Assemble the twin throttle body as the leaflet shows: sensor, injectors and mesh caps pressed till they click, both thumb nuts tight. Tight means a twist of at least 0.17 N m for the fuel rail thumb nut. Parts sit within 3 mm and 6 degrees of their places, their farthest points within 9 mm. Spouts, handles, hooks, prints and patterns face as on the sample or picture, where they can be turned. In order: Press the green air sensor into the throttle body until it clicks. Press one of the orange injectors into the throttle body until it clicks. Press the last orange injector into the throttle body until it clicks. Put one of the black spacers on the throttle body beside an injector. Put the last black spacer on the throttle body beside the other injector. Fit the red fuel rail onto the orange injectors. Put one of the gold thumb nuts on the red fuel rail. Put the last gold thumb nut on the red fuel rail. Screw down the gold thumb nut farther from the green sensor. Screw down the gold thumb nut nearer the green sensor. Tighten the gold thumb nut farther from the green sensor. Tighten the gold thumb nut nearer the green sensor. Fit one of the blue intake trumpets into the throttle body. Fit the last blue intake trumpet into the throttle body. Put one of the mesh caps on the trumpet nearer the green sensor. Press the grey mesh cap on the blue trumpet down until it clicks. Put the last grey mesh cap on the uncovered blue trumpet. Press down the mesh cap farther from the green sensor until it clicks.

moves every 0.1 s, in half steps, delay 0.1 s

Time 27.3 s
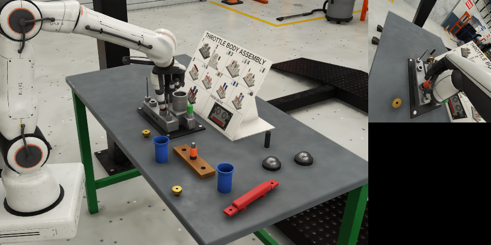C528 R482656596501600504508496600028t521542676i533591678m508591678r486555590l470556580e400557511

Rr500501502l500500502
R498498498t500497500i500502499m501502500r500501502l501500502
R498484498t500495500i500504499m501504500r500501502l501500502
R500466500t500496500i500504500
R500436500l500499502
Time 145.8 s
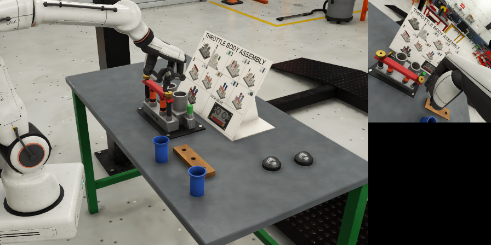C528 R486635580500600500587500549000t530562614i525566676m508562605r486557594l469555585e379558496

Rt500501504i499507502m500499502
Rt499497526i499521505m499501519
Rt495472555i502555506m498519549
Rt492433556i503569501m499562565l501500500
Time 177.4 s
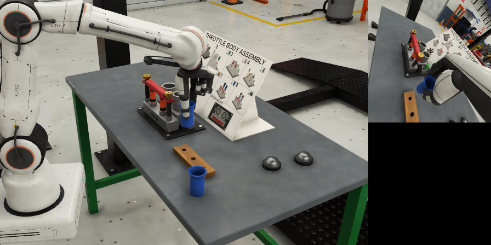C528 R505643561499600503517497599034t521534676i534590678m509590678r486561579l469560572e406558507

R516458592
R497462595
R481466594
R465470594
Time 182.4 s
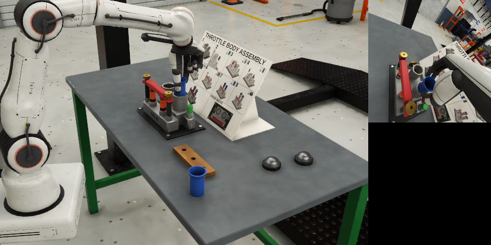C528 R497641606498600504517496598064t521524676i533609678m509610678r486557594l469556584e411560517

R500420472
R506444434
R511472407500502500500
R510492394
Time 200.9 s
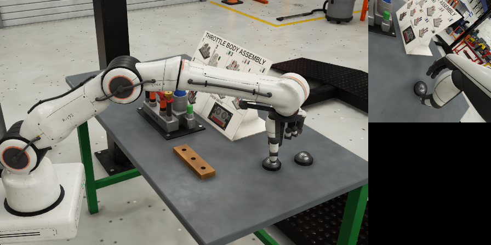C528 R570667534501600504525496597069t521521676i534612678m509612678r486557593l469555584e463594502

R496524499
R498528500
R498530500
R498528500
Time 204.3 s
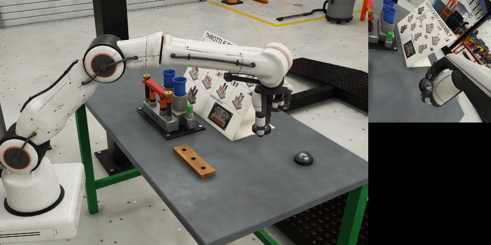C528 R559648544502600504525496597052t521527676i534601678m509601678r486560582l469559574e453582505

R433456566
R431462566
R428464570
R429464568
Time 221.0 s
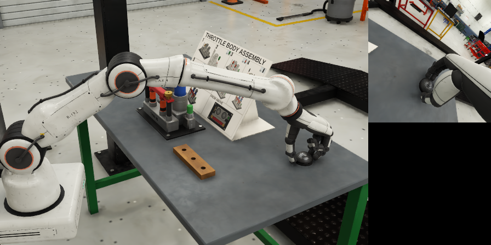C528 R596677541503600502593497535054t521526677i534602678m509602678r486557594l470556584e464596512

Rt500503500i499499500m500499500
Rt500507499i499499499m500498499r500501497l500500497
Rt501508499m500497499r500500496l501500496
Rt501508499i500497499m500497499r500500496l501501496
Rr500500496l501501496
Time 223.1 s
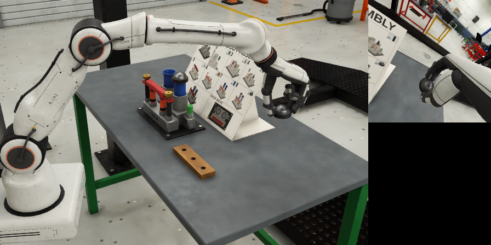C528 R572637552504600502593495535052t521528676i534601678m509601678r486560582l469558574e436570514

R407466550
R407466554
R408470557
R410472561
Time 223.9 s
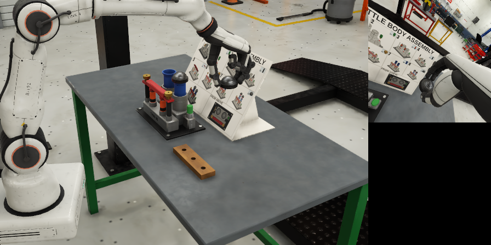C528 R534625576504600502593496535052t521528676i534601678m509601678r486560582l469558574e409559513

R416480572
R418480572
R420482574
R423484577
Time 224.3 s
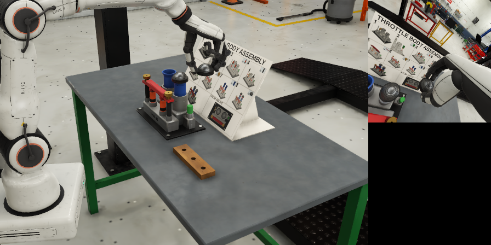C528 R516620591504600501594496535052t521528676i534601678m509601678r486560582l469558574e401557512

R425486579
R427492580
R427502582
R433514579
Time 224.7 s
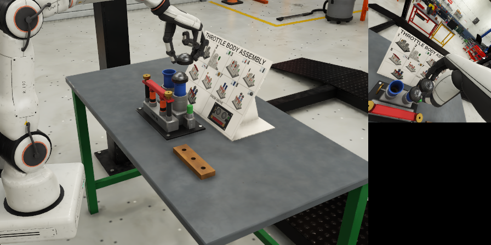C528 R498618611504600501594496535052t521528676i534601678m509601678r486560582l469558574e399558515

R447538565
R465560545
R482560522
R495544505
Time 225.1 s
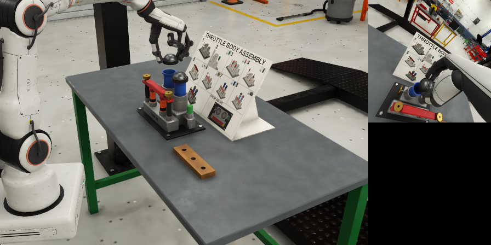C528 R488626623504600500594496535052t521528676i534601678m509601678r486560582l469558574e400558519

R500520498
hold
hold
hold
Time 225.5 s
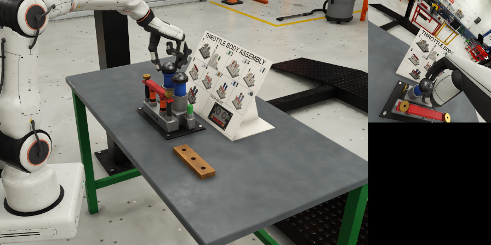C528 R487632625503600501593497535052t521528676i534601678m509601678r486560582l469558574e400558520

hold
hold
R501498496
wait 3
R498500498
R498504498
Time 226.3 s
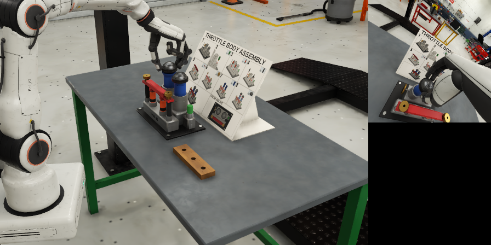C528 R487632624503600501593497535052t521528676i534601678m509601678r486560582l469558574e400558520

R498508498
R498508498
R498508498
R498508498
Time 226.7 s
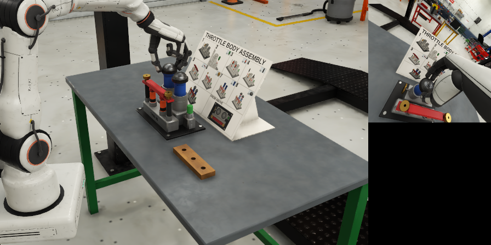C528 R487634624503600501593497535052t521528676i534601678m509601678r486560582l469558574e400558520

R500510498
R500510498
R498498498
hold
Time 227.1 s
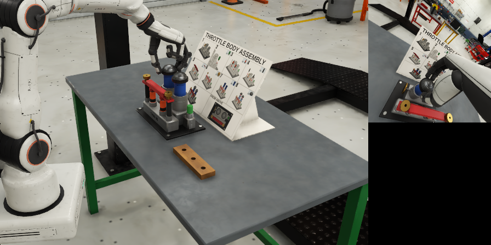C528 R487635624503600501593496535052t521527676i534601678m509601677r486560582l469558574e400558520

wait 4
Rt501506500i500498500m500497500
Rt500502500i500499500m500499500
Rt500499500i500501500m500501500
Rt500499500i500501500
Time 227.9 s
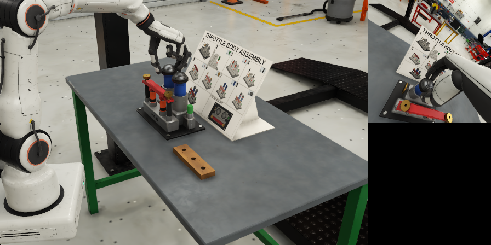C528 R487635624503600501593497535055t521526677i534602678m509602678r486560582l469558574e400558520

Rt500498500i500502500m500502500
Rt500498500i500503500m500503500
R500498498t500497500i500503500m500503500
Rt500499500i500504500m500504500r500499503l500499502
Rr500497505l501497504
Rt500501500i500502500m500502500r500497506l501497505
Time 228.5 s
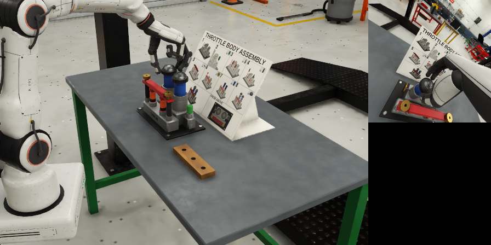C528 R487635624503600501593497535062t521523677i534606678m509607678r486559583l469558576e400558520

Ri500501500r500497505l501497504
Rr500498504l500500502
Rr500500503l501500503
Rr500500503
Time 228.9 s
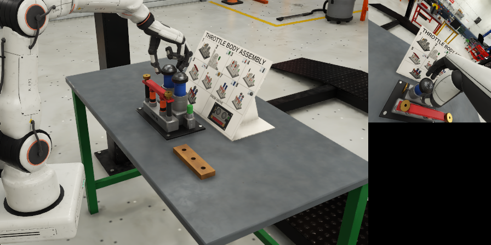C528 R487635624503600501593497535062t521524677i534607678m509608678r486556589l470555580e400558520

Rl501500503
Rr500501502
R498494498l500501502
R498490498
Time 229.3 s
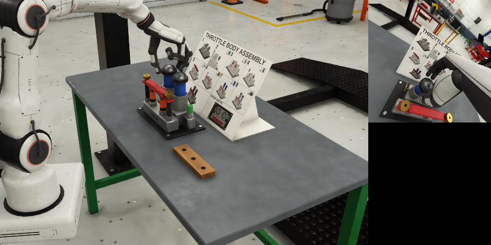C528 R487635624503600501593497535062t521524677i534607678m509608678r486556593l470555584e400558520

R500486498
R500486498t500506500i500495500m500495500
R499488496
R499488496498500500500t500507500i500493500m500493500
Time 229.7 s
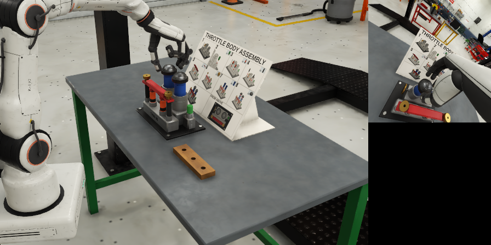C528 R487632624503600501593497535054t521528677i534604678m509604678r486557593l470556585e400558520

R500486498t500510500i500491500m500490500
R500486500t500511500i500489500m500489500
R498488498t500505499i499498500m500498499
R498496498t500499500i499499500m500499500
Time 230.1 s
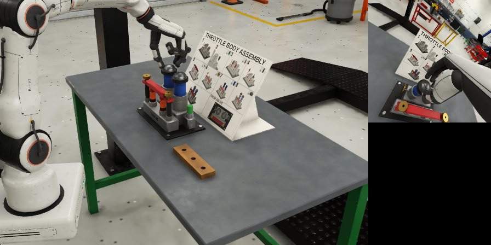C528 R487629624503600500593497535033t521539677i534594678m509594678r486557593l470556585e400558520

R498504498t500502500i500498500m500498500
R498510498t501514497i499491498m500492498r500500498l500500498
R500510498t500501500i500499500m500499500r499500500l500499500
R500510498t500504499i500499500m500498500
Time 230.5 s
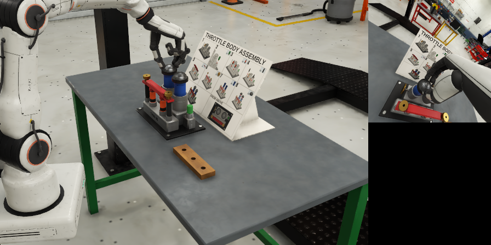C528 R487630624503600500593497535029t521541676i533590677m509593677r486557593l470556584e400558520

R500514498t500504499m500497499r500501498l501500498
R500518498r500501497
R500522498r500501496l501501497
R500526498l500501498
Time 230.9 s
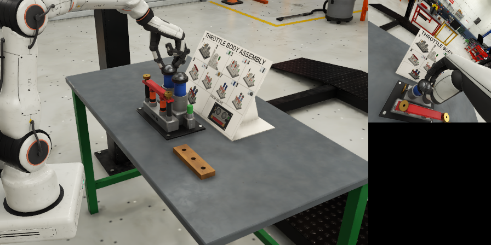C528 R487631624503600501593497535030t521540676i533591678m509593677r486558591l470556582e400558520

R500530498m500497500
R501534496
R501538496
R503542496
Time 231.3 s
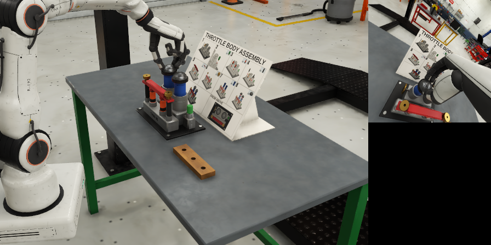C528 R487632624504600501593496536031t520540675i534591678m509594678r486558589l470557580e400558520

R503546496
R503550496
R502500500500500500500
R502500498
hold
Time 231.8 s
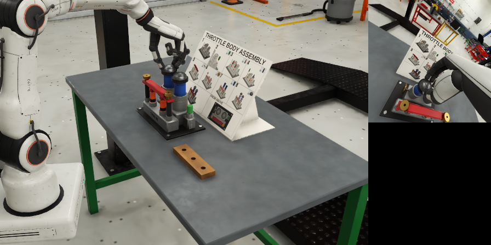C528 R487631624503600501593497536030t521541676i534591678m509593678r486558589l470557580e400558520

R501506496500500500500m500498499
hold
Rt501505499
Rt501503500
R501502496500502500500t500501500m500499500
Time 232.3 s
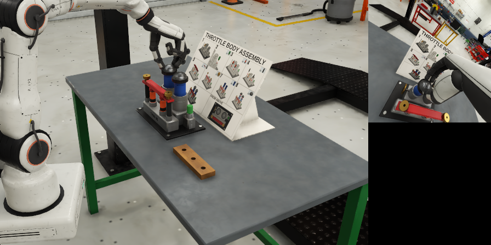C528 R487631624503600501593497536030t521540676i534591678m509593678r486558589l470557580e400558520

R501496496t500499500i500501500m500501500
R502484498t500498500i500502500m500502500
R499466494t500497500i500503500m500503500
R488448484t500494500i500507500m500506500r500500501l500500501
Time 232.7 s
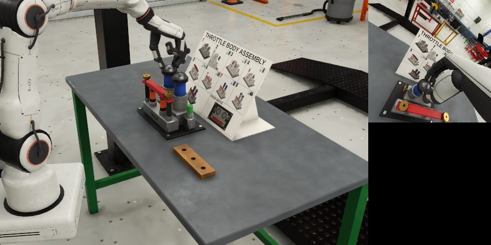C528 R487630624503600501594497535032t521539676i534592678m509594678r486558589l470557580e400558520

R476442470t500489500i500512500m500511500r500500503l500500502
R464456456t501484500i500516500m500514500
R459476449t501482501i500518501m500516500r500500503l500500502
R468490459t500481501i500518501m500517500r500499502
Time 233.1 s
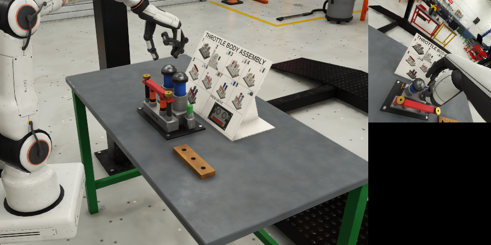C528 R483619618503600501594496535055t521528676i534604678m509605678r486558591l469556582e396557513

R480498475t500483500i500517500m500517500l501499502
R490502488t500490500
hold
hold
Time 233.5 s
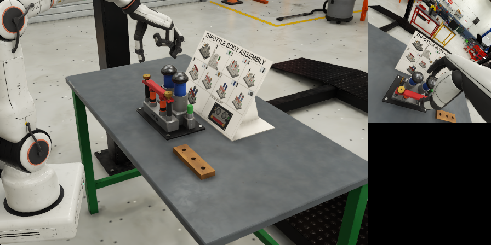C528 R477618613504600501594496535099t521506677i534626678m509627678r486557593l470556584e392557507

hold
hold
hold
hold
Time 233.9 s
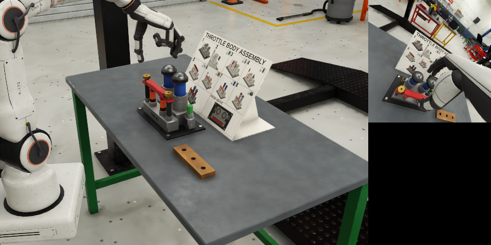C528 R477618613503600501594497535100t521506677i534627678m509627678r486557593l470556584e392557507

hold
hold
hold
hold
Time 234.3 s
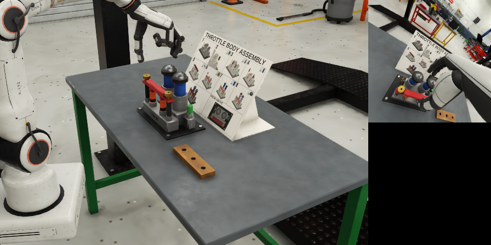C528 R477618613503600501594497535100t521506677i534627678m509627678r486557593l470556584e392557507

hold
hold
hold
hold
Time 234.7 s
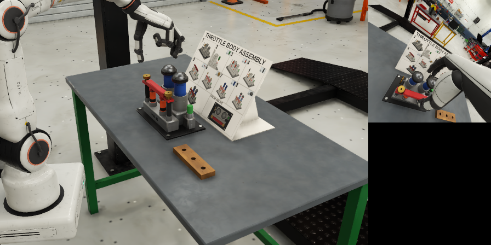C528 R477618613503600501594497535100t521506677i534627678m509627678r486557593l470556584e392557507

done
